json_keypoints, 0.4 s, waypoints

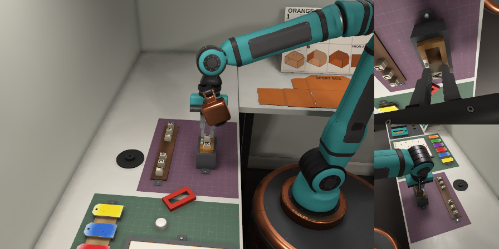R 455 244 107, -6 29 -95, -98 -21 -1, 17. Camera 258 1049 735, 25 -77 -58, -95 -30 -1
{"arm": {"points": [462.2, 208.7, 221.1, 473.4, 247.6, 106.7, 437.1, 239.8, 106.5]}}

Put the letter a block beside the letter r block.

{"arm": {"points": [458.6, 211.4, 210.7, 469.0, 250.3, 96.5, 438.5, 244.0, 95.9]}}
